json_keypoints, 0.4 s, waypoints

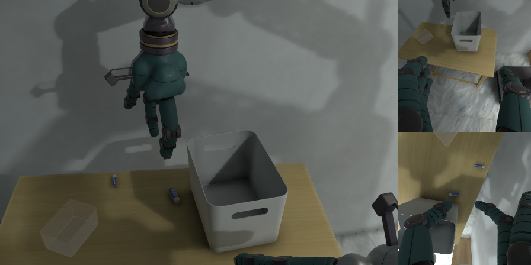R 923 -382 162, 6 3 -100, 16 -99 -2, 66, tips 0 -51 232, 37 159 211, 0 43 234, -37 159 211. L 751 137 242, 11 -76 -64, -99 -8 -7, 202, tips 0 120 232, 37 -117 234, 0 -117 234, -37 -117 234. Camera 1027 523 810, -18 -80 -57, -97 23 -1
{"right": {"points": [915.9, -385.6, 281.9, 916.1, -339.9, 162.9, 929.6, -424.8, 161.4], "thumb": [0.0, -51.4, 231.8], "index": [36.8, 159.3, 211.0], "middle": [0.0, 42.8, 234.0], "ring": [-36.8, 159.3, 211.0]}, "left": {"points": [737.5, 228.4, 318.8, 640.6, 127.7, 234.3, 860.9, 146.2, 250.3], "thumb": [0.0, 119.6, 231.8], "index": [36.8, -116.9, 234.5], "middle": [0.0, -116.9, 234.5], "ring": [-36.8, -116.9, 234.5]}}

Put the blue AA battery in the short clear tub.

{"right": {"points": [921.7, -340.0, 226.3, 914.8, -299.6, 105.9, 930.0, -382.5, 106.7], "thumb": [0.0, -48.5, 231.8], "index": [36.9, 164.8, 205.6], "middle": [0.0, 44.8, 235.0], "ring": [-36.9, 164.8, 205.6]}, "left": {"points": [736.8, 229.3, 319.1, 639.5, 128.7, 234.9, 859.9, 146.6, 250.7]}}
